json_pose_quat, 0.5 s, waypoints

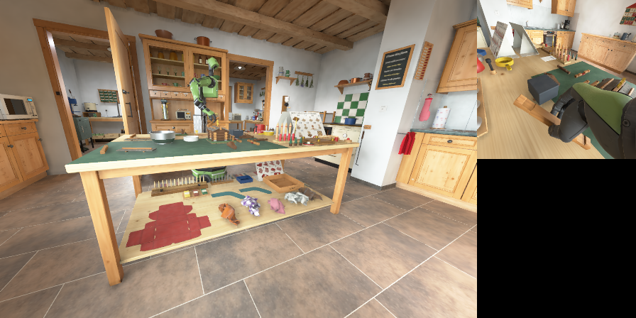R 250 -636 915, 14 41 -90, 90 -43 -5, 15, tips 15 31 124, 24 61 125, 6 62 125, -10 42 56. Base. Camera 715 -2225 988, -12 95 -27, 99 13 2
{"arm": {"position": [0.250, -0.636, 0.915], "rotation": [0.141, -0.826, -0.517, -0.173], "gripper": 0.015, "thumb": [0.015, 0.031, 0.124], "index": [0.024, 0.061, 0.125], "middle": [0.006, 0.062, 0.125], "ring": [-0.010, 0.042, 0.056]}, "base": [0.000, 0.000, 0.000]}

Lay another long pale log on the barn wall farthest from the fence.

{"arm": {"position": [0.172, -0.688, 0.948], "rotation": [0.168, -0.831, -0.519, -0.109], "gripper": 0.000, "thumb": [0.017, 0.047, 0.119], "index": [0.023, 0.052, 0.122], "middle": [0.006, 0.054, 0.122]}, "base": [0.000, 0.000, -0.002]}
